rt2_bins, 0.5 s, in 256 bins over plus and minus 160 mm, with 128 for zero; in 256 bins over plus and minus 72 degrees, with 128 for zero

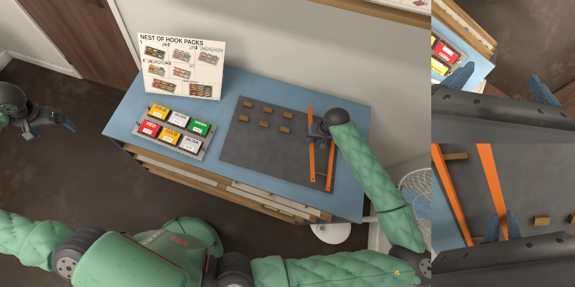R 666 -542 101, 0 -1 -100, -3 100 -1, 15. L 445 469 292, 0 0 -100, -34 94 0, 110. Base. Camera 214 -148 1000, 37 5 -93, 17 -99 2

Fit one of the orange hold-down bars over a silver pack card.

0 134 225 129 128 128 154 229 128 128 128 128 128 128 0 128 128 128
